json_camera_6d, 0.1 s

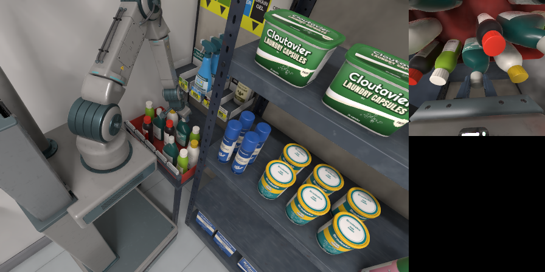R -103 -95 1127, 15 40 91, -73 -58 37, 27. Base. Camera 1000, 14 -65 -75
{"arm": {"position": [-0.103, -0.095, 1.127], "rotation": [-0.671, 0.713, -0.201, -0.726, -0.577, 0.374], "gripper": 0.027}, "base": [0.000, 0.000, 0.000]}

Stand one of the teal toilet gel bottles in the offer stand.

{"arm": {"position": [-0.102, -0.099, 1.122], "rotation": [-0.672, 0.712, -0.203, -0.725, -0.577, 0.375], "gripper": 0.017}, "base": [0.000, 0.000, 0.000]}
